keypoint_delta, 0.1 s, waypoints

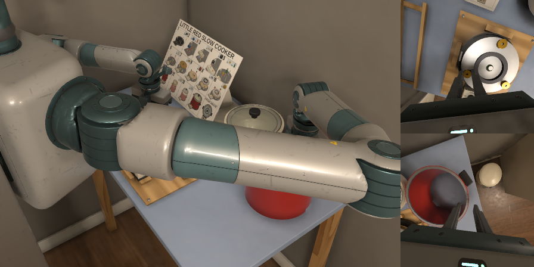R 246 780 749, 0 100 0, 17 0 -99, 38. L -175 865 1072, 0 100 1, 87 1 -49, 24. Base. Camera 961, -1 64 77, 100 2 0

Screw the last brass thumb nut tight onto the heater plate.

R501500500499500501497501501 L501502499458499482538499518 B500500500
